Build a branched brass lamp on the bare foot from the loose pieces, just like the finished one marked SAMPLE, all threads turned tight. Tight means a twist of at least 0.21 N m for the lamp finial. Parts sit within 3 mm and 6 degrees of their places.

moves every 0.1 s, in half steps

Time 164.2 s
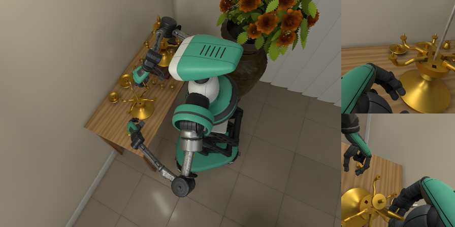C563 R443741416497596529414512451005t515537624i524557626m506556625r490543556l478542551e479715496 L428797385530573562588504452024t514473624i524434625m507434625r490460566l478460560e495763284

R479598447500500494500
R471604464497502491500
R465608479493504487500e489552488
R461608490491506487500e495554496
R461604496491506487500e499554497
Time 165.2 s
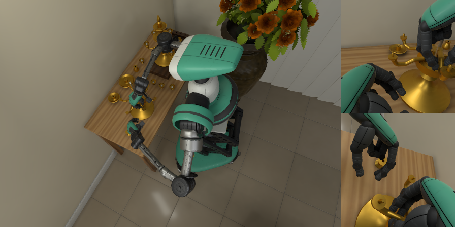C563 R430784409517596521413524456005t515537624i524557626m506556625r490543556l478542551e474736489 L428797385530573562588504453024t514473624i524434625m507434625r490460566l478460560e495763284

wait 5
R502498501
hold
hold
hold
R499504502496500501500
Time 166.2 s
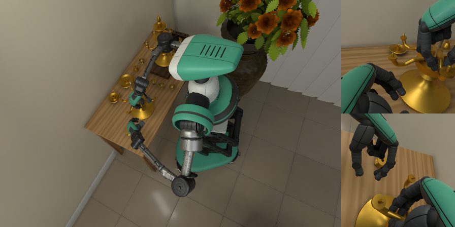C563 R430784409516597520413524457005t515537624i524557626m506556625r490543556l478542551e474737489 L428797385530573562588504453024t514473624i524434625m507434625r490460566l478460560e495763284

R501508503491502503500
R501512503488504505500
R501510503488504505500
R501508503492502504500
hold
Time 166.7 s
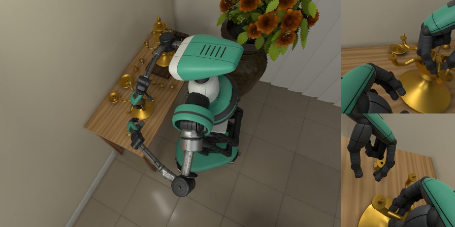C563 R430787409514598512412518457005t515537624i524557626m506556625r490543556l478542551e477740493 L428797385530573562588504453024t514473624i524434625m507434625r490460566l478460560e495763284

hold
hold
R501500498
R500502500
R500502500
R500502500
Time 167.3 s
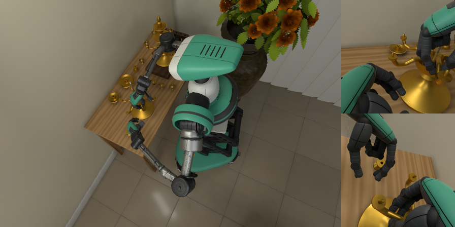C563 R430788409513598512411517457005t515537624i524557626m506556625r490543556l478542551e477740493 L428797385530573562588504453024t514473624i524434625m507434625r490460566l478460560e495763284

R501504498
R500506500
R500506500
R500504500
hold
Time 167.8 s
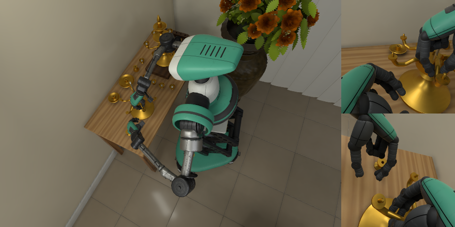C563 R430789409513598512411517457005t515536624i524557626m506556625r490543556l478542551e477741493 L428797385530573562588504453024t514473624i524434625m507434625r490460566l478460560e495763284

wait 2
R502502501
R502504501
R502504501
R502502501
R500504500
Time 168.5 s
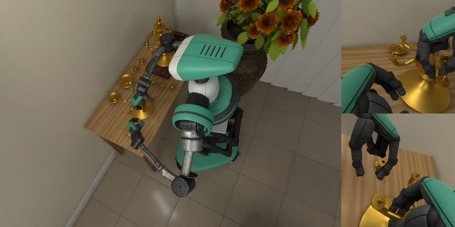C563 R430790409513598512411517457005t515536624i524557626m506556625r490543556l478542551e477742493 L428797385530573562588504453024t514473624i524434625m507434625r490460566l478460560e495763284

R500504500
R500504500
R500504500
hold
hold
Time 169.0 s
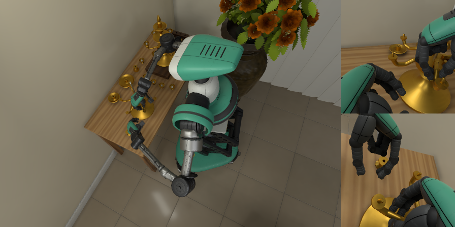C563 R430792409513598512411517457005t515536624i524557626m506556625r490543556l478542551e477742493 L428797385530573562588504453024t514473624i524434625m507434625r490460566l478460560e495763284

hold
R500500500
R500504500
hold
R500504500
R500504500
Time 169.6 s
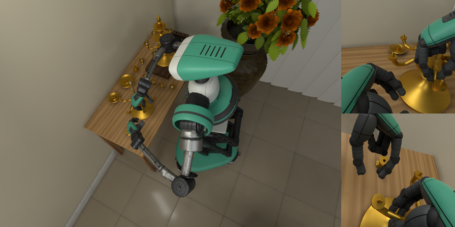C563 R430792409513598512411517457005t515536624i524557626m506556625r490543556l478542551e477743493 L428797385530573562588504453024t514473624i524434625m507434625r490460566l478460560e495763284

R502506501
R500506500
R500504500
R500502500
hold
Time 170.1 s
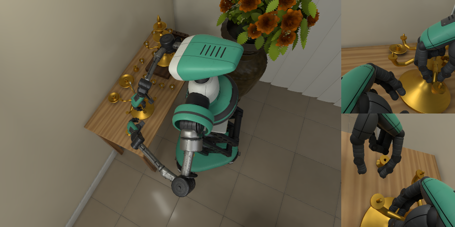C563 R430794409513598512411517457005t515537624i524557626m506556625r490543556l478542551e478743493 L428797385530573562588504453024t514473624i524434625m507434625r490460566l478460560e495763284

hold
hold
R500500500t501509497i499494498m500496498
R500502500t500499500i500499500m500499500
Ri500501500m500501500
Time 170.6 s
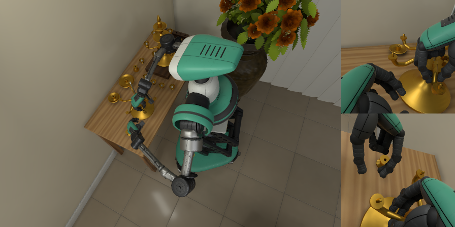C563 R430794409513598512411517457007t515535625i524558626m506556625r490543556l478542551e478743493 L428797385530573562588504453024t514473624i524434625m507434625r490460566l478460560e495763284

R502498501t500499500i500502500m500502500
Rt500499500i500503500m500503500
Rt500498500i500503500m500503500
R500496500t500493500i500507500m500508500r500499504l501498502
R501494498l500499503
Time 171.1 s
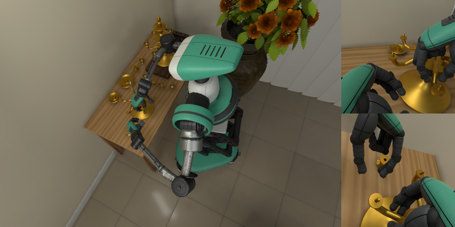C563 R430794409513598512411517457017t515531625i524564626m506562625r490542557l478541552e478743493 L428797385530573562588504453024t514473624i524434625m507434625r490460566l478460560e495763284

R501486496r500498507l501498506
R504476495i500501500r500499504l500499503e494482498
R504466495l501498504
R506462494497502501500r500500502l501499503
R514454488495506503500r500500502
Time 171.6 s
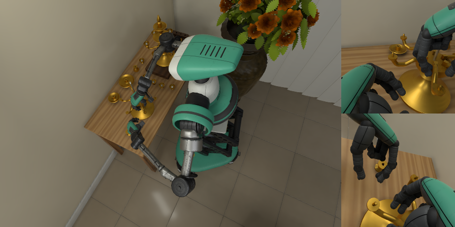C563 R431787408513599511411516457023t515527625i524566626m506566625r490541563l479539558e477740492 L428797385530572562588504453024t514473624i524434625m507434625r490460566l478460560e495763284

R526446483490508505500r500500502l500500502
R546446474483514507500r500500502
R560454468477518512500
R560464468479518512500
R547470477484514510500
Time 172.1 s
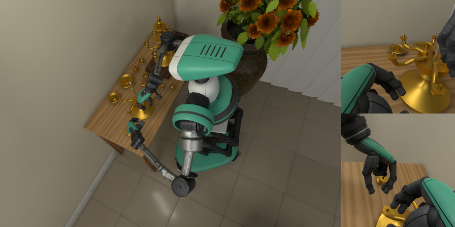C563 R443775400504600495405503468023t515527625i524566626m506566625r490541565l479539559e478740494 L428797385530573562588504452024t514473624i524434625m507434625r490460566l478460560e495763284

R525482487490508505500
Re500494500
hold
hold
hold
R500498500 B503503502
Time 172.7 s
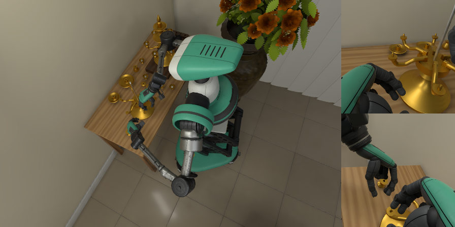C563 R445774399503600491405500470023t515527625i524566626m506566625r490541566l479539559e478739494 L428797385530573562588504453024t514473624i524434625m507434625r490460566l478460560e495763284

B510512504
B520523507
B527532509
B529534510
B526531509
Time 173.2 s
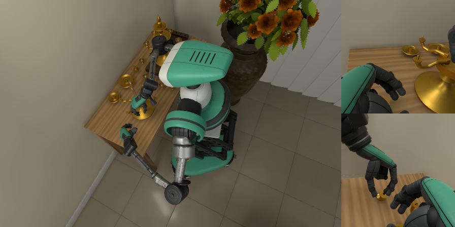C563 R434774390503600491405500468023t515527625i524566626m506566625r490541566l479539559e463739485 L417797376529573563589504454024t514473624i524434625m507434625r490460566l478460560e485763274

B518521506
hold
hold
hold
hold
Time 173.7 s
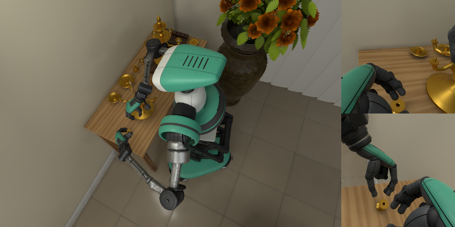C563 R427773384503600491406500467023t515527625i524566626m506566625r490541566l479539559e456739480 L411796369528573563589504456024t514473624i524434625m507434625r490460566l478460560e481763270

hold
hold
hold
hold
R502500501
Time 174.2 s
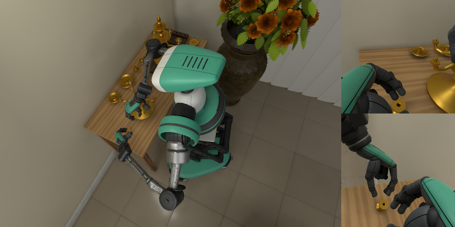C563 R426774383503600492406500467023t515527625i524566626m506566625r490541566l479539559e456739480 L410797369528572563590504456024t514473624i524434625m507434625r490460566l478460560e480763270

L500502500
Re504494501 Le501496503
R500500500e508488500 Le503492505
Re512484502 L500498500e505488506
R502504501e514484502 L503502499e506488508
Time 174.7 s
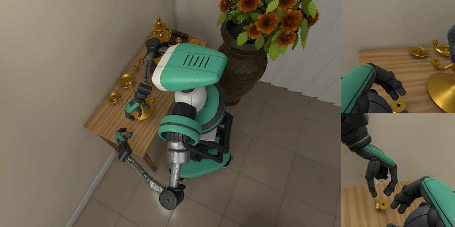C563 R426774383503600492406500467023t515527625i524566626m506566625r490541566l479539559e458737480 L410797369528572563589504456024t514473624i524434625m507434625r490460566l478460560e481761271

Re516480501 Le508486509
Re516476501 Le509484511
Re519474500 L500502500e509482513
Re519472500 Le510480516
Re520470498 Le510478516
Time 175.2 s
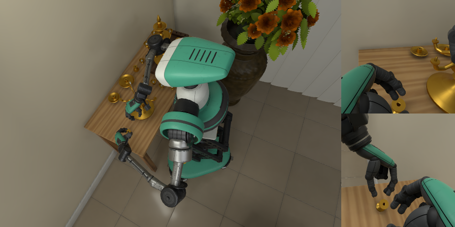C563 R426774383503600492406500467023t515527625i524566626m506566625r490541566l479539559e462731480 L410797369528572563589504455024t514473624i524434625m507434625r490460566l478460560e483757274

Re520470498 Le510478516
Re518470497 L501502498e510476516
R500500500e518470497 Le509476518
Re516470496 L501500498e509476518
Re516472496 Le509476518
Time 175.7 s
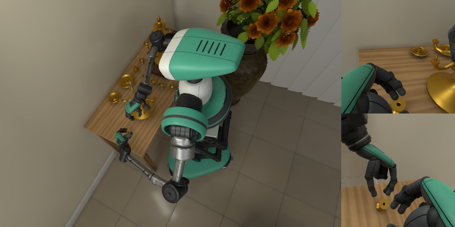C563 R426774383504600492406501467023t515527625i524566626m506566625r490541566l479539559e466723479 L410797369528572563589504455024t514473624i524434625m507434625r490460566l478460560e485751278

Re514472494 Le507476517
R501498498e514472494 Le507474519
Re513470493 Le507474519
Re513470493 Le507474519
Re512474495 L501500498e505478518
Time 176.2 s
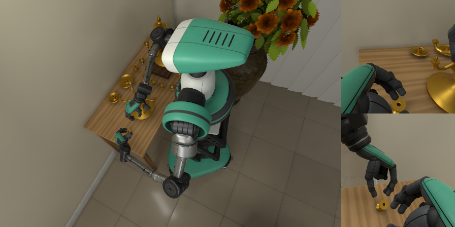C563 R426774383504600492406501467023t515527625i524566626m506566625r490541566l479539559e469716478 L410797369528572563589504455024t514473624i524434625m507434625r490460566l478460560e487745283

Re509480497 Le504480514
Re507486498 Le503486509
R500498500e505488497 L500498500e502490507
Re503492499 Le501492504
hold
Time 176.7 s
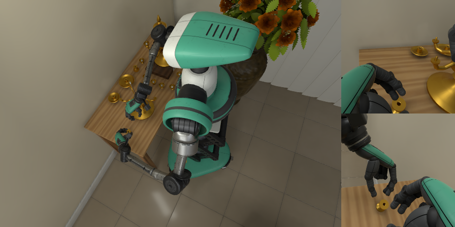C563 R426774383503600492406500467023t515527625i524566626m506566625r490541566l479539559e471712477 L410797369528572563589504455024t514473624i524434625m507434625r490460566l478460560e488742285

hold
hold
hold
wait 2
Rt500499500i500503500m500499500
Rt499490502i498513502m499491494
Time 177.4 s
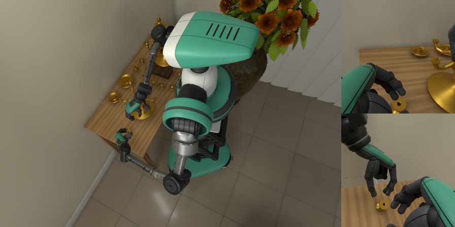C563 R426774383503600492406500467024t515527625i524567626m506565625r490541566l479539559e471712477 L410797369528573563589504455024t514473624i524434625m507434625r490460566l478460560e487742285

Rt499475502i496526502m499479475
Rt500466499i493532499m499479459
Rt501470496i494526496m501489462
Rt501482496i495515496m501498475
Rm501500489
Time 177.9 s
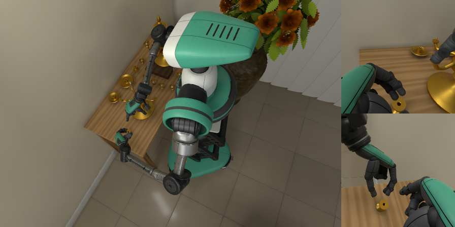C563 R426774383503600492406500467070t515489623i516604624m506544578r490541566l479539559e471712477 L410797369528573563589504455024t514473624i524434625m507434625r490460566l478460560e487742285

Rm500500495
Rt500502501i499500500
R486496510504504495500t500511501i499494501m500500499 L498494487500506500500
R463494526509510486500t500516501i500489501 L493486462497516501500
R435488543513520479500t500512501i500488501 L487480440497522501500
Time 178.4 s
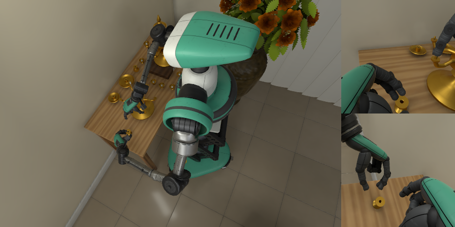C563 R424773386507600494405505470061t515495624i515599625m506544575r490541566l479539559e470711476 L410796366530573561587504451024t514473624i524434625m507434625r490460566l478460560e487741284

R418486556515528473500t500508500i500488500 L486476431497528501500
R415484570515534471500i500493500e477468480 L487478433499526502500
R418484583512540474500t500501498i500494500e480468483 L490480445499522502500
R427486595512544481500t500497499 L495488463500516500500
R438490604511548485500t500505500i500491500m500500499 L496492484
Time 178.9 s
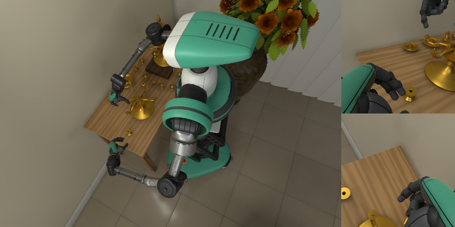C563 R403769407529596499405529505046t515503624i515586625m506544575r490541566l479539559e465704472 L407791350541574553575505435024t514473624i524434625m507434625r490460566l478460560e482737282

R451496611510550488500t500503500i500498500m500500499
R462502616509550490500t500505500i500496500
R474508620511548493500i500503500m500500501
R486512619512544495500m500500501e513492525
R494516620514540496500e516492528
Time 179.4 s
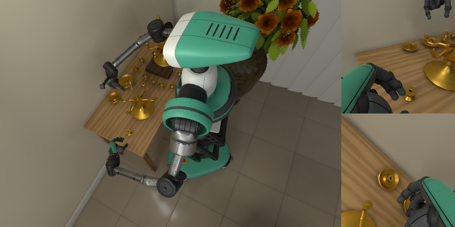C563 R395771436535594493418534546040t515509624i515584625m506544575r490541566l479539559e467703476 L407791350541574553575505434024t514473624i524434625m507434625r490460566l478460560e481737282

R501518620514538496500e515496526
R506524617514534496500e518502524
R508526616515532498500e520504525
R513532615515528498500e520506523
R517536614515528500500e522508524
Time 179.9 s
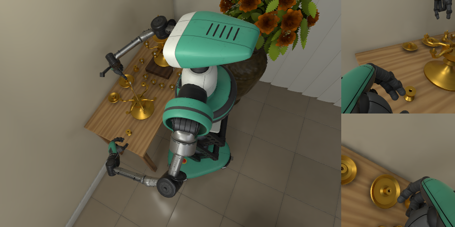C563 R397778465535593494435529571040t515509624i515585625m506544575r490541566l479539559e472703483 L407791350541574553575505434024t514473624i524434625m507434625r490460566l478460560e481737282

R520536613514524502500e522508524
R523538610514522502500e523510522
R523542608514520502500e523512520
R525542608513518504500e523514520
R528544607513516506500e523512520
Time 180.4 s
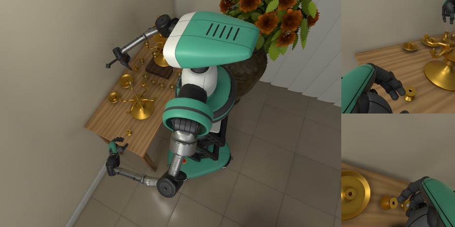C563 R403788493532595499449519584040t515509624i515585625m506544575r490541566l479539559e477706488 L407791350541574553575505434024t514473624i524434625m507434625r490460566l478460560e481737282

R530542608515514507500e524514516
R530544606515510507500e521516513
R531544604513508504500
R531544597513506506500
R525542589513504506500
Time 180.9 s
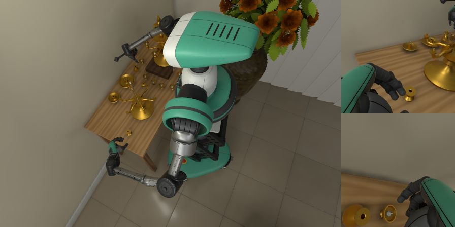C563 R409798517529596506455508589040t515509624i515585625m506544575r490541566l479539559e482710491 L407791350541574553575505434024t514473624i524434625m507434625r490460566l478460560e481737282

R519540573510500507500
R514536555508498507500
R508524536506498506500
R504512516
hold
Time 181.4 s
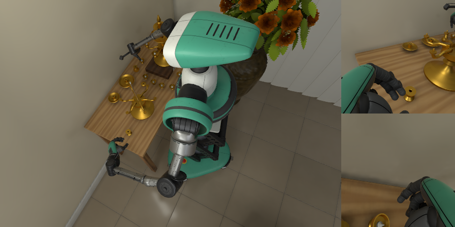C563 R412806530524596512455500589040t515509624i515585625m506544575r490541566l479539559e484714490 L407791350541574553575505434024t514473624i524434625m507434625r490460566l478460560e481737282

hold
R500502500
R504516499
R510534501
R515546500
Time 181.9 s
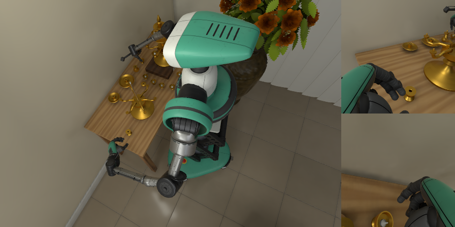C563 R414810530524596512455500589040t515509624i515585625m506544575r490541566l479539559e484716489 L407791350541574553575505434024t514473624i524434625m507434625r490460566l478460560e481737282

R512544502
R510538503
R508530502
R506516502
R504506501503498499500
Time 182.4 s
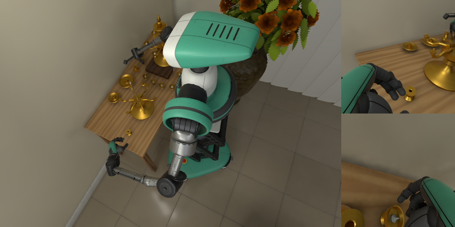C563 R416818531524596512455500589040t515509624i515585625m506544575r490541566l479539559e482721484 L407791350541574553575505434024t514473624i524434625m507434625r490460566l478460560e481737282

R500500500
R501500498500500500500
hold
R500498500
Rt500505500i500494500
